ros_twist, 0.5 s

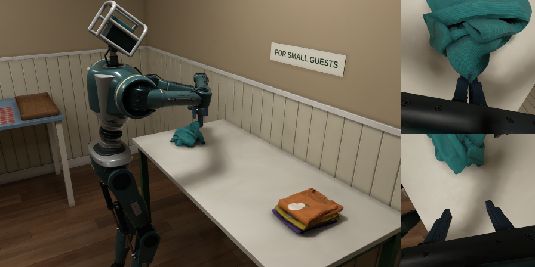R 501 48 223, -1 1 -100, 100 0 -1, 66. L 597 212 91, -1 1 -100, 0 100 1, 5. Base. Camera -426 -1556 874, 46 80 -38, 86 -50 0

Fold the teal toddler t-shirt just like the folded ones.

right_twist: {linear: {x: 0.000, y: 0.000, z: 0.018}, angular: {x: 0.00, y: 0.00, z: 0.00}}
right_gripper: {position: 0.066}
left_twist: {linear: {x: 0.000, y: 0.000, z: 0.018}, angular: {x: 0.00, y: 0.00, z: 0.00}}
left_gripper: {position: 0.000}
cmd_vel: {linear: {x: 0.000, y: 0.000}, angular: {z: 0.000}}
